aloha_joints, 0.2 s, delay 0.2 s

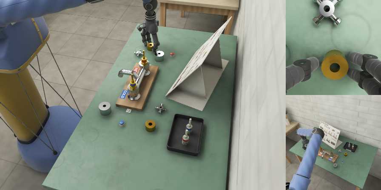R joints 105 -6 -115 81 -65 19 49, 751 246 26, 0 1 -100, -64 77 0, 51, tips 0 -37 176, 15 36 178, -15 36 178. Torso joints 650. Base. Camera 977 -978 894, -16 68 -72, 98 20 -3
[1.840, -0.111, -2.013, 1.417, -1.135, 0.328, 0.847, 0.33, 0.000, -0.037, 0.176, 0.015, 0.036, 0.178, -0.015, 0.036, 0.178, 0.650, 0.000, 0.000, 0.000]

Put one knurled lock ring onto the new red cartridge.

[1.840, -0.111, -2.013, 1.417, -1.135, 0.327, 0.847, 0.28, 0.000, -0.035, 0.176, 0.015, 0.034, 0.178, -0.015, 0.034, 0.178, 0.650, 0.000, 0.000, 0.000]
